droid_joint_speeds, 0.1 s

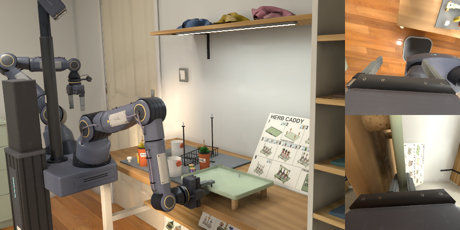R joints 84 55 -4 94 99 90 101, 302 -607 54, 100 -8 -1, 1 0 100, 18. L joints -34 -27 -18 126 -27 87 22, 221 268 289, 0 0 -100, 0 -100 0, 110. Torso joints 504. Base. Camera -698 -1543 564, 65 74 -17, 75 -66 -4

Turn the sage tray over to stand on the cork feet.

[0.00, 0.00, 0.00, 0.00, 0.00, 0.00, 0.00, 0.58, 0.00, 0.00, 0.00, 0.00, 0.00, 0.00, 0.00, 0.00, 0.000, 0.000, 0.000, 0.00]
